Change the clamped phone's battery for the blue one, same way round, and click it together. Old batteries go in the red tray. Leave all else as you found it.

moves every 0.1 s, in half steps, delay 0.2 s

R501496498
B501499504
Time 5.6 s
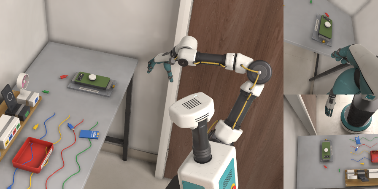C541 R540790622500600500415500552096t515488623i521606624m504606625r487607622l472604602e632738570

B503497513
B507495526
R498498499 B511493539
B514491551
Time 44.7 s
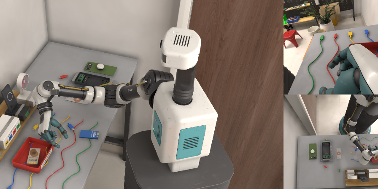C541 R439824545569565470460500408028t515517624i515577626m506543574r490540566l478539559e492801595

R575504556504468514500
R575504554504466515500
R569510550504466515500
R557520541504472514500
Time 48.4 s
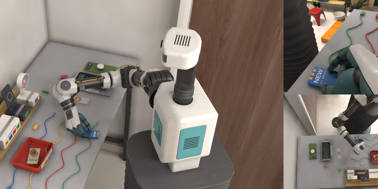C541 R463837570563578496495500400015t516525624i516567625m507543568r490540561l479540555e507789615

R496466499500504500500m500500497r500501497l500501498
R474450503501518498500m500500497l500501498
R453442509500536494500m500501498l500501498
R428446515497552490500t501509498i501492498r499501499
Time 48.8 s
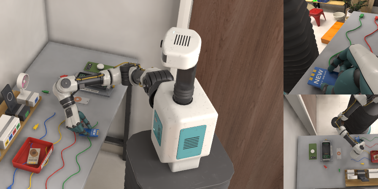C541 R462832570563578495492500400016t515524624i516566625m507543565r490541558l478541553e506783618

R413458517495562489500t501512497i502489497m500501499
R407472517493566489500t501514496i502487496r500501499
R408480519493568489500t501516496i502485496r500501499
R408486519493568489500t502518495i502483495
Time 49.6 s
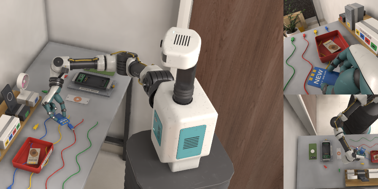C541 R425819576544566439419500441016t515525624i516567625m507545563r490543556l478542551e501776620

R489498499500508500500
Rt501512497i502488496
Rt501506499i501494499
hold
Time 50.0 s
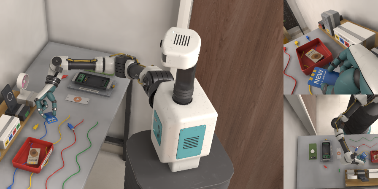C541 R418819577537564433412500452016t515525624i515567625m507545563r490543556l478542551e500778619

hold
B500500499
B495498491
B487495477
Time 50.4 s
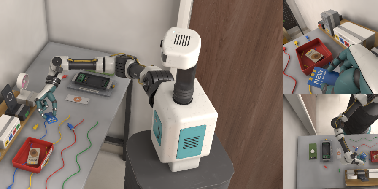C541 R418819577537564433412500452016t515525624i516567625m507545563r490543556l478542551e500778619

B479492461
B471490448
Rt501509498i501491497 B465489439
Rt501511497i501489496 B462488432
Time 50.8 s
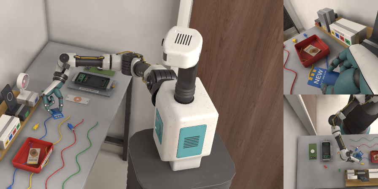C541 R430820592531564430409500459016t515525624i516567625m507545563r490543556l478542551e520777629

Rt501514497i501487496 B462488431
Rt501516496i502485496 B465489436
Rt502519495i503483495 B469490443
Rt501516496i502485496 B475491454
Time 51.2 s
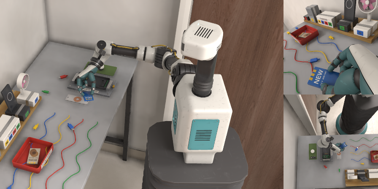C541 R465819624516564425402500479016t515524624i515566625m507545563r490543556l478542551e560778641

Rt501509498i501492498 B483494469
Rt500506498i500494498 B493498486
Rt501507498i501493498
Rt501510498i501490497
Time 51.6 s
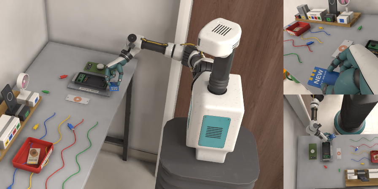C541 R489819639507564424400500491016t515525624i516567625m507545563r490543556l478542551e580778644

Rt501513497i501488496
Rt501515497i502486496
Rt502517495i503484495
Rt502520494i503482494
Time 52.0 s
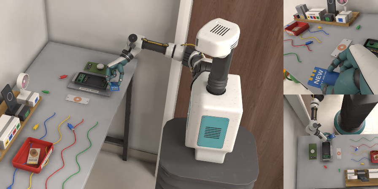C541 R487820638507564424400500491016t515524624i515566625m507545563r490543556l478542551e579778644

hold
hold
hold
hold
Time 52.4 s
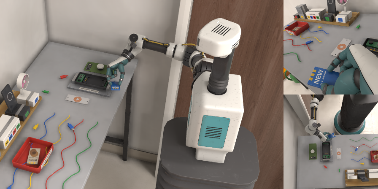C541 R487819639507564424400500491016t515525624i516567625m507545563r490543556l478542551e579778644

R479498514500506500500
R458498530502514499500
R449498534506532500500
R455498533508548500500
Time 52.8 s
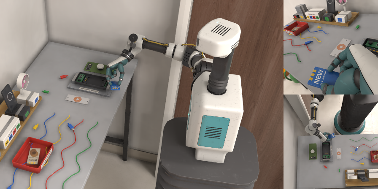C541 R484820641505564423400500494016t515525624i516567625m507545563r490543556l478542551e575781643

R466498528510556499500
R479496520510554497500
R484496510508548498500
R487496506506542498500
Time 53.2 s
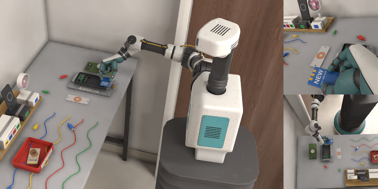C541 R475820648481568430404501527016t515525624i516567625m507545563r490543556l478542551e582776645

R490498503506536498500
R490496503506532498500
R492496500503530497500
R492498500503532497500
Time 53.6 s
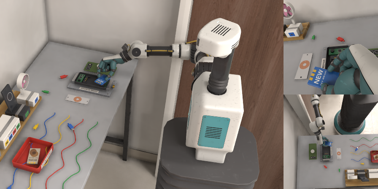C541 R471820651463572441415500553016t515525624i516567625m507545563r490543556l478542551e588772646

R492498502503534497500
R490498503505536497500
R488496503505542497500
R488498503505550495500
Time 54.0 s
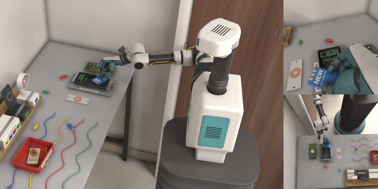C541 R469820652453574453430501571016t515525624i516567625m507545563r490543556l478542551e589781642

R486498504506560492500
R485500504506566490500
R483500505504568491500
R482504503503570489500
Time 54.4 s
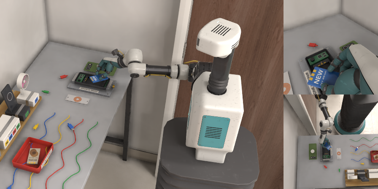C541 R466821654443578476462500592016t515525624i516567625m507545563r490543556l478542551e580803627

R482510503501570487500
R484512500499566490500
R491508498500542492500
R497502497501516496500
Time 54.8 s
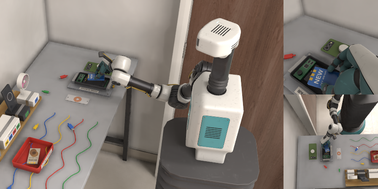C541 R463823657444583505511501599016t515525624i516567625m507545563r490543556l478542551e556815605

hold
hold
hold
R501496498
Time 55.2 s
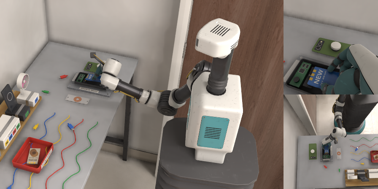C541 R462824657447584513523500597016t515525624i516567625m507545563r490543556l478542551e552815602

R501498498
R500508500499504496500
R501520502498506492500
R500522500498504492500
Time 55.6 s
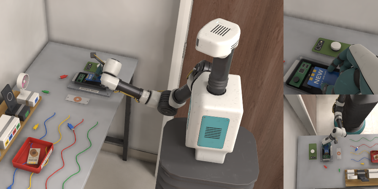C541 R462825657448584513524500597016t515525624i516567625m507545563r490543556l478542551e552814601

R500518500
R498510499500502500500
R496506499
R496502501500496500500
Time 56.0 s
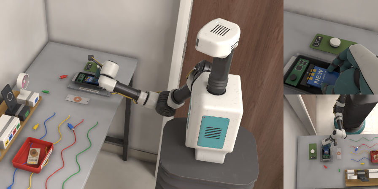C541 R461830658451586513526500596016t515525624i516567625m507545563r490543556l478542551e550814600

R501506502500492500500
R500510500
R499516498500500500500
R499524496
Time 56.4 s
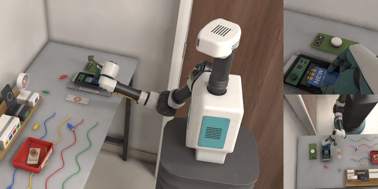C541 R461830658450586512523500597016t515524624i515566625m507545563r490543556l478542551e551814601

R499528496
hold
hold
hold
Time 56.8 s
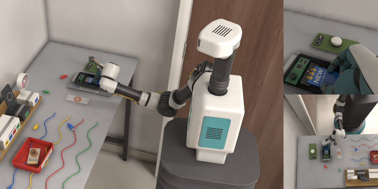C541 R461831658449585513524500597016t516525624i516567625m507545563r490543556l478542551e551815600

R498514499t501517496i502484495m500500501l500500501
R498502499t500508498i501493498m500499505r500500503
R497496497t499498500i499505500m500499509r500496506l500499504
R497488497t499494501i499509501m500501508r500497508l501498505
R498478494t499489501i499513501m500500506
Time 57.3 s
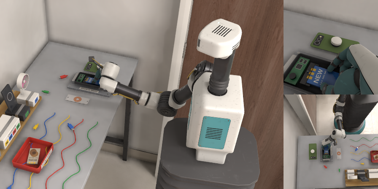C541 R461831658451586512524500597016t516524624i516566625m507544566r490543558l478542552e551815601

R497468488t499491500i499508500r500501503l500500502
R482466463501500502500t500496500i500503500r500500502l500500502
R467470439501500504500
R455484419502498506500
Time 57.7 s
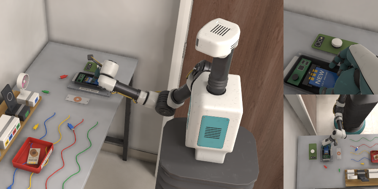C541 R460827656451586512524500597031t515515624i515578625m507544574r490540565l478540557e548814599

R451496412502498506500l500500501
R451510412502498506500
R455520417
R466532437501498504500l501499501
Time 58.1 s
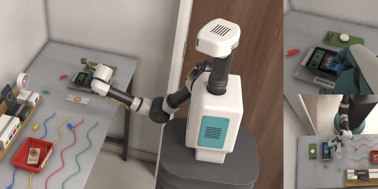C541 R450825640447584512523500597031t515515625i515578625m507544574r490540566l478540558e540815583

R478536456
R492524479
hold
R501498498
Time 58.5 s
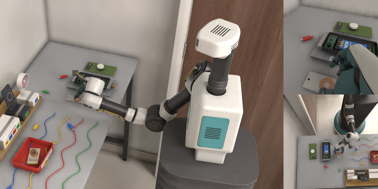C541 R443832628446583512522500598031t515515625i515578625m507544574r490540566l479539559e538815575

hold
R501496498
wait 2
R504494499
hold
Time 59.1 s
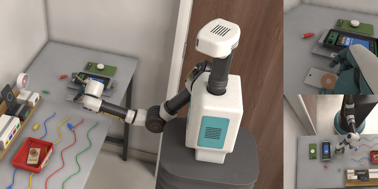C541 R443832628446583512522500598031t515515625i515578625m507544574r490540566l479539560e538815575

hold
R502496499
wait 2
R502510499
R504524499
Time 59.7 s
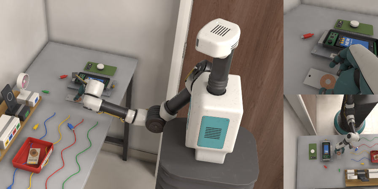C541 R444832628446583512522500598031t515515625i515578625m507544574r490540566l479539560e538815575

R504528499502498499500
R501520498
R501510498
hold
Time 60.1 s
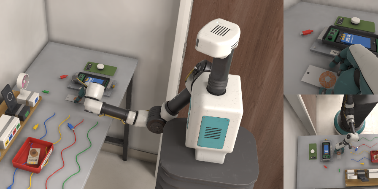C541 R444837628446583512521500598031t515515625i515578625m507544574r490540566l479539560e540816575

hold
Rt500505500i500495500
hold
Rt500505500i500495500
Rt500505500i500495500
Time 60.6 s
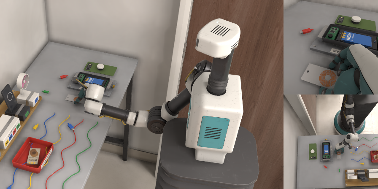C541 R444838628446583512521500598026t516518625i515575625m507544574r490540566l479539560e540816575

Ri500495500
Rt499505500i500495500
Rt499505499i500495499
Rt500510498i501490498m500500498r500501498l500500498
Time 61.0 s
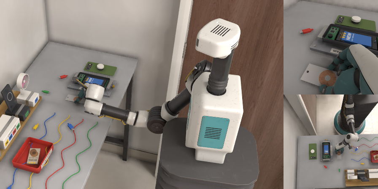C541 R444838628446583512521500598020t516522625i515570626m507544574r490540566l479539560e540816575

Rt500511498i501489498m500500497r500500497
R501494498t500509498m500500497r500500497l501500497
R501492498t500511497i501489497m500500497r500500497
R501490498t500509498i501491498m500500497r500500497l501501497
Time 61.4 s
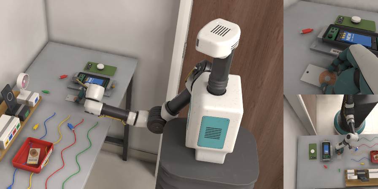C541 R444837628446583512521500598015t516525624i515567625m507544571r490540563l479539557e540816575

R502482499i501491497m500500497r500500497
R502472499m500500497r500500497l500500498
R509460512m500500497r500501497l500500498
R523450531
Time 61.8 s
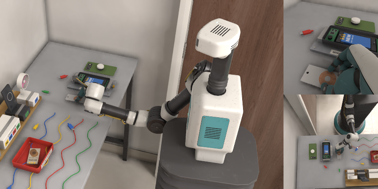C541 R444835628446583512521500598015t515525624i515567625m507544567r490540560l479540554e539816575

R535448553m500500497r500501498l500501498
R545458569500502500500
R552468579
R555478582500502500500m500501499r499501499l500501499
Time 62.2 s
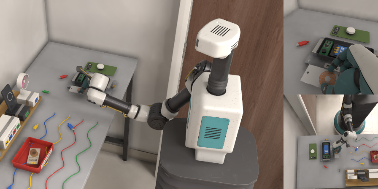C541 R450826639446583512522500598015t515525624i515567625m507544564r491541557l479541552e542816584

R551486575
R542496563500502500500
R527500540r500502499
R512500515
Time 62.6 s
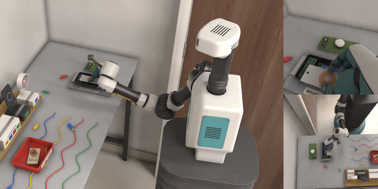C541 R460823655446583513523500597016t515525624i515567625m507545563r490542556l478542551e551815600

hold
hold
R501496498
R502498499
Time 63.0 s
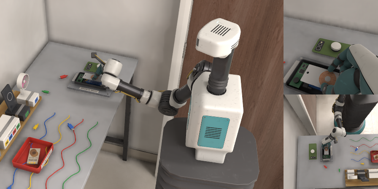C541 R462824657446583513523500597016t515525624i515567625m507545563r490543556l478542551e553815602

R504506501501500502500
R504516501501502504500
R504518499
R501518498
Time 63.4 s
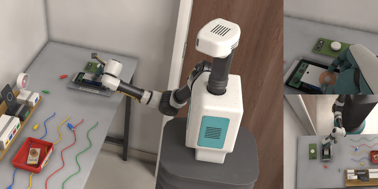C541 R462826657445582513523500597016t515525624i515567625m507545563r490543556l478542551e554815602

R501514498
R501510498
hold
Rt501511498i502490498
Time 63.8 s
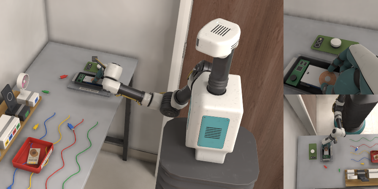C541 R462829657444582514524500597016t515525624i515567625m507545563r490543556l478542551e555816601

Rt501513497i502488497
Rt501515496i502485496
Rt501518495i502483495
R499496498t501515496i502485496m500500501r500499501l500500501
R499490498t500507498i501494498m500499505r500498503l501499503
R500482500500498500500t500495500i500506500m500498508r500499505l501498507
R503474503t499491500i499510500m499500506r500499505l500499504
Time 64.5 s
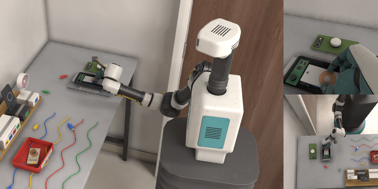C541 R462829657445582513524500597015t516525624i516567625m507544564r490542557l478541552e555816601

R506472515501490504500t499490500i499511500m499500506
R510476530502478508500t500494500i500506500m500500505r500500502l500500502
R515482548501470510500t500498500i500502500m500500503r500500502
R515488556501464512500r500500502
